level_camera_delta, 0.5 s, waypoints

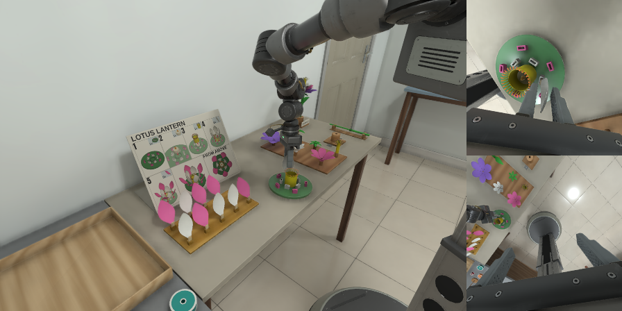R 594 9 928, 0 100 0, 99 0 16, 110. L 218 547 921, 2 98 -19, -10 19 98, 24. Base. Camera 623, 0 49 87, 100 0 0

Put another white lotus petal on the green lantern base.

R500500500 L499453509500500500501 B500500500
